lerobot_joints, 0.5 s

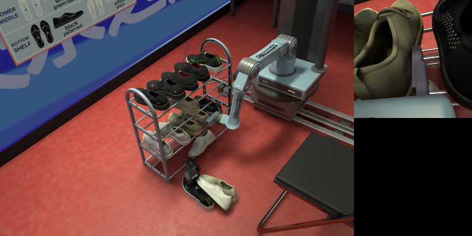R joints 0 76 -2 88 -114 94 -45, 585 -205 251, -3 -98 -17, -100 3 -1, 72. Torso joints 9. Base. Camera 1738 748 1593, -51 -54 -67, -66 75 -10
{"j1.pos": 0.3, "j2.pos": 75.7, "j3.pos": -2.0, "j4.pos": 87.9, "j5.pos": -114.1, "j6.pos": 94.3, "j7.pos": -44.7, "grip.pos": 100, "t1.pos": 9.2, "forward.pos": 0.0, "left.pos": 0.0, "turn_left.pos": 0.0}

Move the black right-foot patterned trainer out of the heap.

{"j1.pos": -7.5, "j2.pos": 76.1, "j3.pos": -1.1, "j4.pos": 86.7, "j5.pos": -113.0, "j6.pos": 98.3, "j7.pos": -50.3, "grip.pos": 100, "t1.pos": 9.7, "forward.pos": 0.0, "left.pos": 0.0, "turn_left.pos": 0.0}
